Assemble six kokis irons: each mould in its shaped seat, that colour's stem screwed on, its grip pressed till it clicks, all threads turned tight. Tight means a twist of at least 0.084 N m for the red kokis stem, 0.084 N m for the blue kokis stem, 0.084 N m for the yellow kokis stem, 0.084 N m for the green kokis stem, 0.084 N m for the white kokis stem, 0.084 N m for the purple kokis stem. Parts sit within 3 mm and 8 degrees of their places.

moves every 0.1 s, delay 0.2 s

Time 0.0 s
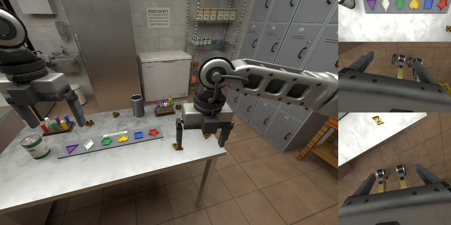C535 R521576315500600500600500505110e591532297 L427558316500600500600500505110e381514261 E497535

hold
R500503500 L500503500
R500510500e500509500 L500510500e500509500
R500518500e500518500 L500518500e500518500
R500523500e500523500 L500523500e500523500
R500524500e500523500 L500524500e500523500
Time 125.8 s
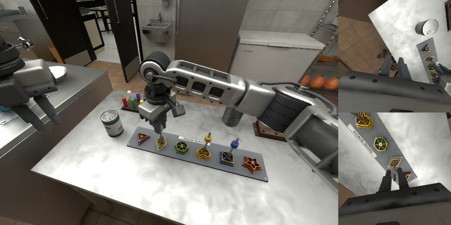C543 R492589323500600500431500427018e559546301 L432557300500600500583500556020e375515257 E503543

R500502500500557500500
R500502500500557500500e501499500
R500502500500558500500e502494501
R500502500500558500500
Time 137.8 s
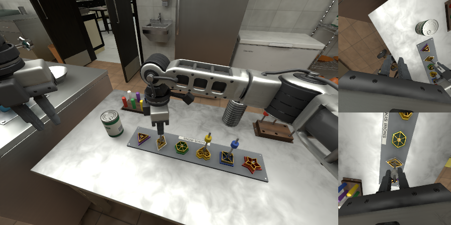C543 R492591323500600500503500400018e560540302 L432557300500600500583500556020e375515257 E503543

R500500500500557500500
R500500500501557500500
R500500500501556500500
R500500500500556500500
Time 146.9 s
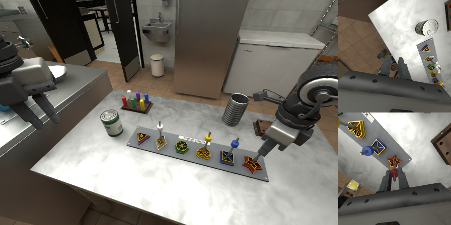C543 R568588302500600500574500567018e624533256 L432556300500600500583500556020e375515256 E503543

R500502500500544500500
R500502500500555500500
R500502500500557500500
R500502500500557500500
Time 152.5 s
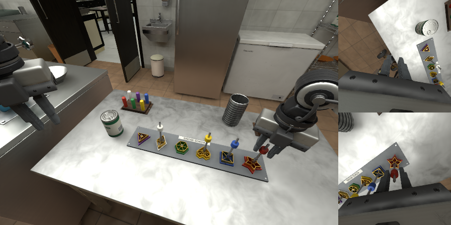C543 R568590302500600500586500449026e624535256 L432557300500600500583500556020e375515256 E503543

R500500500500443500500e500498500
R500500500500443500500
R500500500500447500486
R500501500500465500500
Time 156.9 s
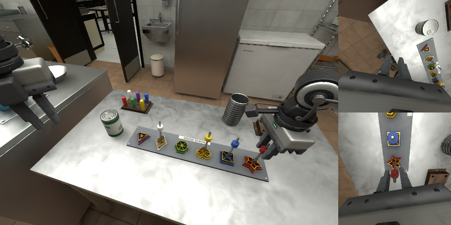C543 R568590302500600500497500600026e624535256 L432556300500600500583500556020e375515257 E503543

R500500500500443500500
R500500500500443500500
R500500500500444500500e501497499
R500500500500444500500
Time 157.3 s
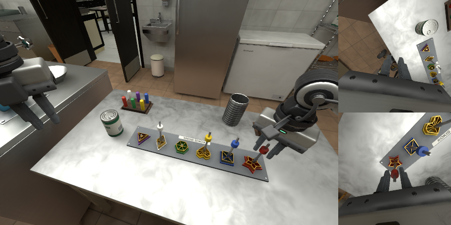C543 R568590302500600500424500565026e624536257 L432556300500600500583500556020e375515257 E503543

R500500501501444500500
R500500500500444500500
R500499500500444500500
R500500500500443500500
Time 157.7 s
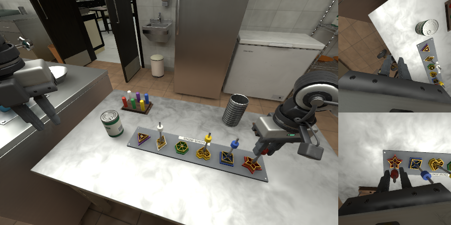C543 R568591302500600500401500488026e624536257 L432557300500600500583500556020e375515257 E503543

R500500500500443500500e500498500
R500500500500444500500
R500500500500444500500
R500500500500444500500
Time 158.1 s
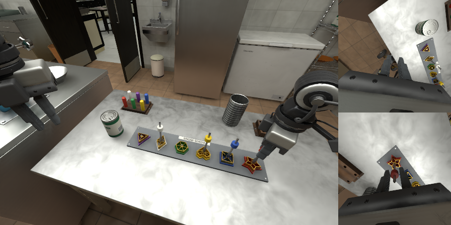C543 R568590302500600500442500418026e624536256 L432557300500600500583500556020e375515257 E503543

R500500500500444500500
R500500500500443500500e500498500
R500500500500443500500
R500500500500444500500
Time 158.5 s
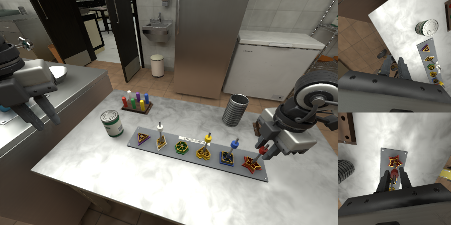C543 R568590302500600500521500402026e624536256 L432557300500600500583500556020e375515257 E503543

R500500500500444499500
R501500500500444499500
R500500500500444500500e500498500
R500500500499444500500
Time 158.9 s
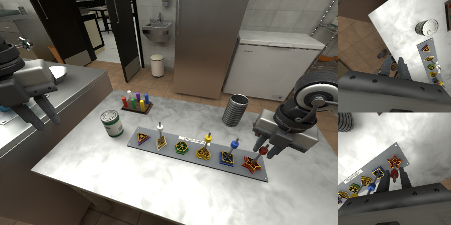C543 R568590302500600500586500450026e624536256 L432557300500600500583500556020e375515257 E503543

R500500500500443500500
R500500500500443500500
R500500500500447500486e500498500
R500500500500465500500
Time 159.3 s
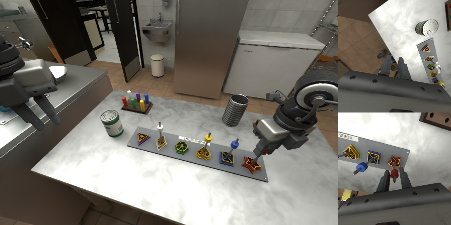C543 R568590302500600500595500530026e624535256 L432557300500600500583500556020e375515257 E503543

R500500500500489500500
R500500500500519500500
R500501500500543500500
R500501500500555500492
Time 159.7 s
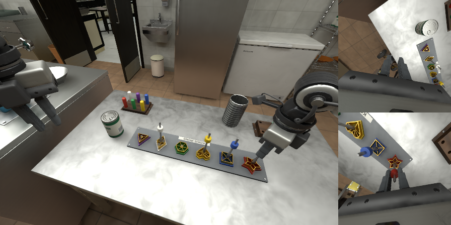C543 R568591302500600500578500562018e624535256 L432558300500600500583500556020e375515257 E503543

R500501500500557500500
R500501500500557500500e500497501
R500501500500556500500
R500501500500556500500
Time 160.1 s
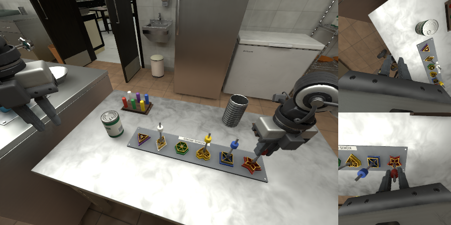C543 R568591302500600500599500488018e624536256 L432558300500600500583500556020e375515257 E503543

R501501500500557500500
R500501500500557500500
R500501500500557500500
R500501500500557500500
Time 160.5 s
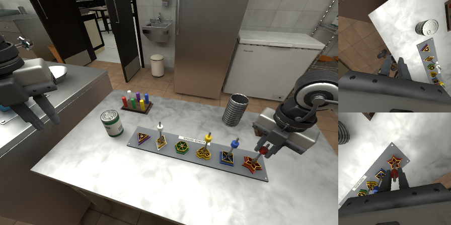C543 R568590302500600500558500419018e624535257 L432557300500600500583500556020e375515257 E503543

R500501500500556500500e501499499
R500501500500556500500
R500501500500557500500
R500501500500557500500
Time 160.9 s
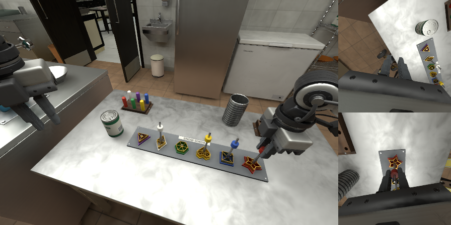C543 R568591302500600500479500402018e624536257 L432557300500600500583500555020e375515257 E503543

R500501500500557500500
R500501500500557500500e501499499
R500501500500556500500
R500501500500556500500
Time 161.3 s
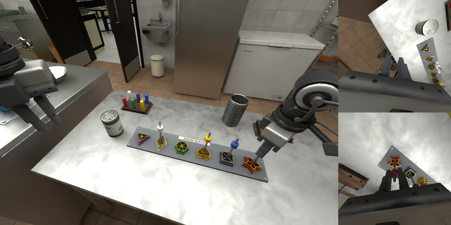C543 R568591302500600500413500450018e624536257 L432557300500600500583500556020e375515257 E503543

R500501500500557500500
R500501500500557500500
R500501500500553500500e500499500
R500501500500534500500
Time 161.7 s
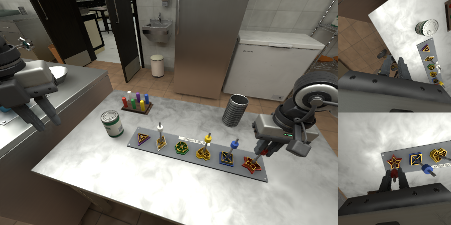C543 R568591302500600500405500531018e624537256 L432558300500600500583500556020e375515257 E503543

R500501500500514500500
hold
hold
R500501500500501500510
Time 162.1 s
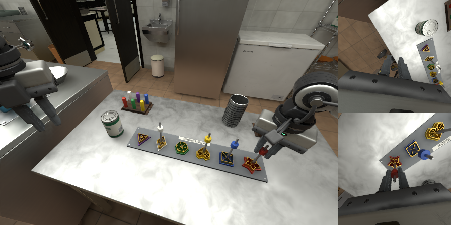C543 R568591302500600500424500565018e624536256 L432558300500600500583500556020e375515257 E503543

hold
hold
hold
R500498500
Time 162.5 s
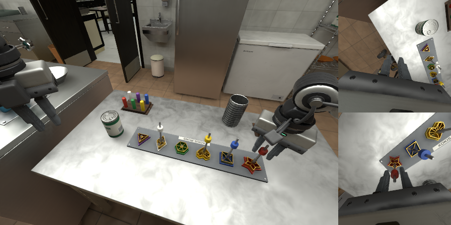C543 R568591302500600500424500565028e624537256 L432558300500600500583500556020e375515257 E503543

R500490500
R500481500
R500468500
R501458501500499500507
R507454504500492500500
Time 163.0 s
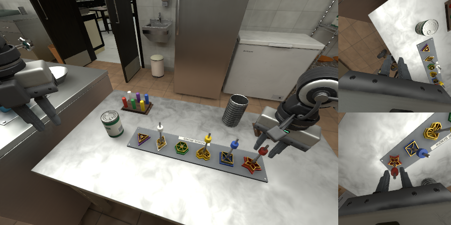C543 R568587302500600500424500566028e624535256 L432558300500600500583500556020e375515257 E503543

R515458509500483500500
R528472516500474500500
R539489522500468500500
R545504525500466499500
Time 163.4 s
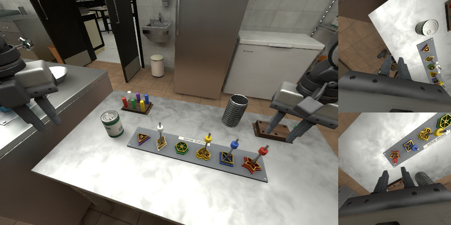C543 R571569304500600500417500556035e624531257 L432558300500600500583500556020e375515257 E503543

R545512525500465499500
R544516525500465500500
R544517525500465500500
R543518525501464499500e499501504
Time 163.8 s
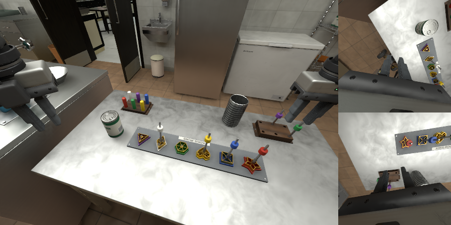C543 R589568314500600500401500511035e625531254 L432558300500600500583500556020e375515257 E503543

R541518524501464499500e498500507
R536517521501465499500
R529516517501466499500
R517515511500470500500
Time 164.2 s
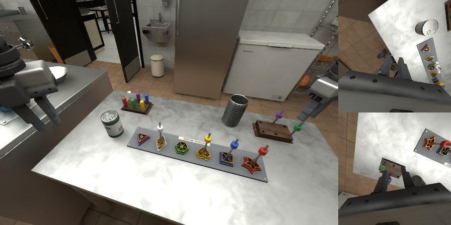C543 R607575325499600499408499460035e624532256 L432558300500600500583500556020e375515257 E503543

R508513506500477500500
R503508502501487499500
hold
hold
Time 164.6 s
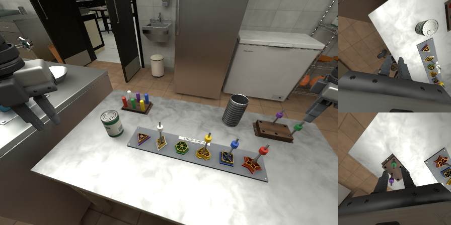C543 R616581330499600499433499425035e623533258 L432557300500600500583500556020e375515257 E503543

hold
R500509500
R500517500
R500522500
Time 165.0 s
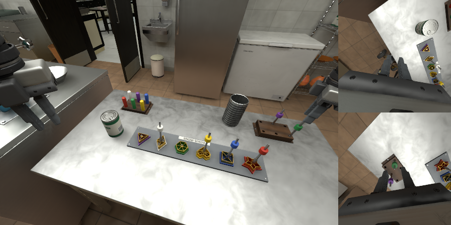C543 R616582330500600500437500423035e623533258 L432557300500600500583500556020e375515257 E503543

R500522500
R500520500
R500516500
R500511500
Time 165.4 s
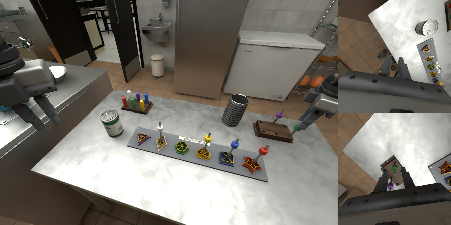C543 R616590330500600500436500423035e623536258 L432557300500600500583500556020e375515257 E503543

R500507500
hold
R500501500
R500500500500500500465
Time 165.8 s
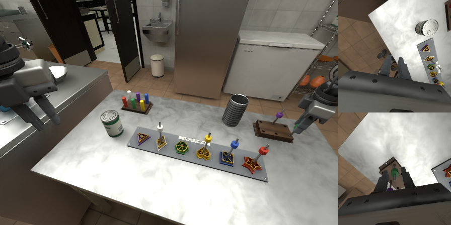C543 R616595330500600500436500423035e623537258 L432557300500600500583500556020e375515257 E503543

hold
hold
hold
hold
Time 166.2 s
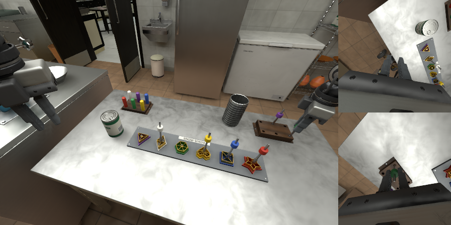C543 R616595330500600500436500423018e623537258 L432557300500600500583500556020e375515257 E503543

hold
R500491500
R500480500
R498467500
R493460499499498500500
R480460498499490500500
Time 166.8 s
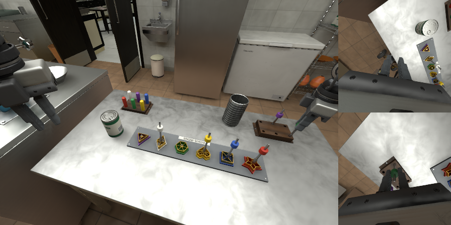C543 R616591330500600500436500423018e623536258 L432557300500600500583500556020e375515257 E503543

R466466497500479500500
R456477495500469500500
R451488494500462500500
R449495495499459500500e494497513
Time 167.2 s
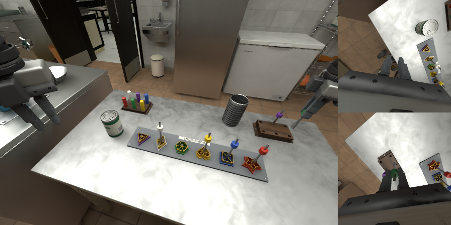C543 R608575329500600500449500414018e623532259 L432557300500600500583500556020e375515257 E503543

R448499495499459501500e492497516
R448501494500459501500e490499517
R447501494500459501500e488501520
R447500495500459500500e485500523
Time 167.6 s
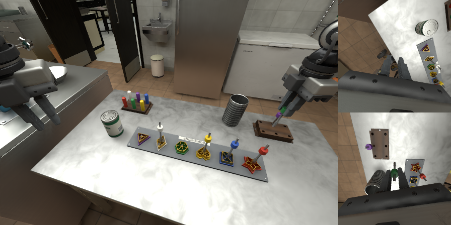C543 R586572326501600500505500400018e620531265 L432557300500600500583500556020e375515257 E503543

R448501495500459500500
R448501494500459500500
R448501494500459500500
R448501494500459500500
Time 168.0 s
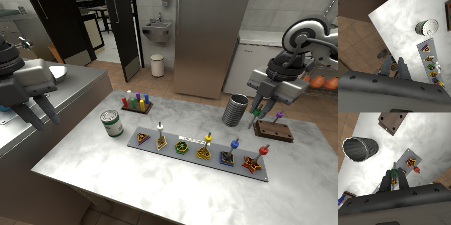C543 R564572324500600500562500422018e614531274 L432557300500600500583500556020e375515257 E503543

R448501494499459501500
R448501495499459501500
R448501495500459500500
R449503494501459500500
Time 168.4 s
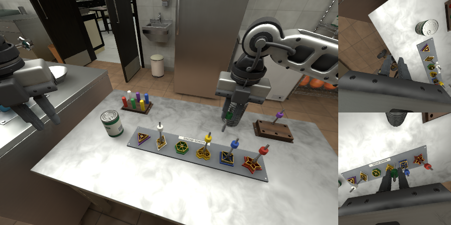C543 R541573321500600500596500472018e602532286 L432557300500600500583500556020e375515257 E503543

R451506495500459500500
R460512496500459500500
R471517497500460501500
R485517498500466501500
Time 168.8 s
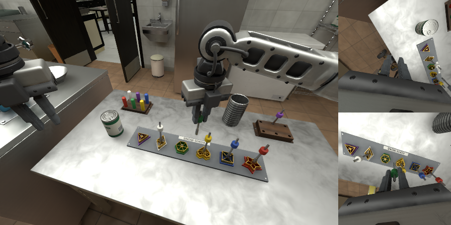C543 R519574319500600500595500533018e586532296 L432557300500600500583500556020e375515257 E503543

R494514500500474500500
R498508500500485500500
hold
R500500500
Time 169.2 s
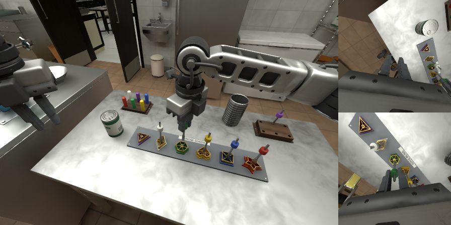C543 R511581318500600500567500574018e580535298 L432557300500600500583500556020e375515257 E503543

hold
R501501500500499500500
R501505500500493500500
R500511500500487500500
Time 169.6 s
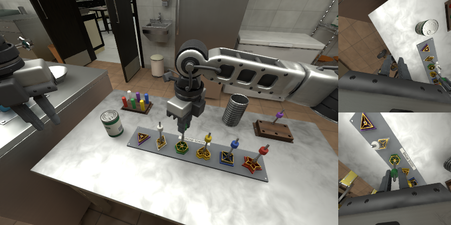C543 R511582318500600500563500577018e580536298 L432557300500600500583500556020e375515257 E503543

R500513500500484500500
R500512500500484500500
R500510500500490500500
R500508500
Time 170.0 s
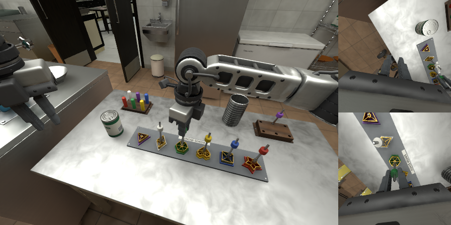C543 R511586318500600500548500588018e580538298 L432557300500600500583500556020e375515257 E503543

R500506500
R500504500500504500500
R500502500500523500500
R500502500500544500500
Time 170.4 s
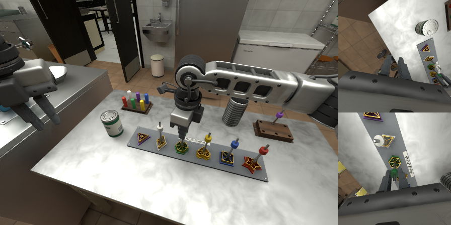C543 R511589318500600500543500590018e580539298 L432557300500600500583500556020e375515257 E503543

R500502500500555500500
R500502500501557500500
R500502500500557500500
R501502501500557500500
